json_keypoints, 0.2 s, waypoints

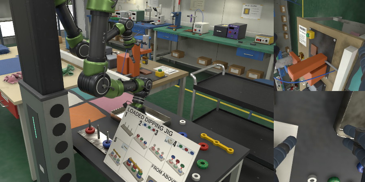R 279 -197 98, 9 3 -100, 94 33 10, 76, tips 0 -47 145, 12 46 147, -12 46 147. L 656 200 357, 74 0 -67, -67 -1 -74, 126, tips 0 75 145, 12 -74 147, -12 -74 147. Base. Camera -507 -1023 814, 63 67 -41, 73 -68 2
{"right": {"points": [267.4, -201.6, 217.3, 233.5, -213.2, 93.1, 323.7, -181.8, 102.7], "thumb": [0.0, -46.9, 145.4], "index": [11.5, 46.1, 146.9], "middle": [-11.5, 46.3, 146.9]}, "left": {"points": [566.6, 200.5, 437.6, 607.2, 200.1, 303.1, 704.7, 200.9, 411.9], "thumb": [0.0, 75.2, 145.4], "index": [11.5, -74.1, 146.5], "middle": [-11.5, -74.1, 146.5]}, "base": [0.0, 0.0, 0.000]}

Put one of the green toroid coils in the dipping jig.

{"right": {"points": [300.8, -253.9, 215.1, 264.6, -270.0, 92.0, 353.9, -234.4, 98.8], "thumb": [0.0, -47.2, 145.4], "index": [11.5, 46.5, 146.9], "middle": [-11.5, 46.6, 146.9]}, "left": {"points": [566.6, 200.4, 437.4, 607.3, 200.0, 303.0, 704.7, 200.8, 411.8]}, "base": [0.1, -0.1, 0.000]}
